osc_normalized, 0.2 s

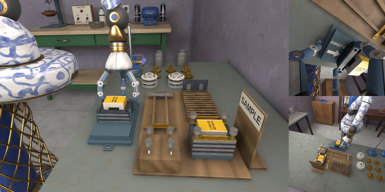R 399 -9 52, -1 -25 -97, -1 -97 25, 99, tips 0 -53 147, 53 26 147, -54 27 147. Base. Camera 541 -579 355, -9 88 -47, 100 8 -3

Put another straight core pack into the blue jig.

[0.000, 0.000, 0.000, 0.000, 0.000, 0.000, -0.32, 0.000, -0.038, 0.000, 0.047, 0.026, 0.005, -0.048, 0.025, 0.005, 0.000, 0.000, 0.000]
